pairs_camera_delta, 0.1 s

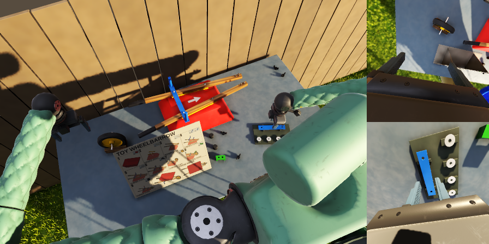R 487 6 1382, 8 49 87, 0 87 -49, 36. L -450 47 1052, 8 50 86, 93 -34 11, 110. Base. Camera 1303, -8 -50 -87

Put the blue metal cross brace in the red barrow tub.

R: position x=+1 y=+3 z=+5 | L: position x=+0 y=+0 z=+0 rotation rx=+0.0 ry=-0.1 rz=+0.0
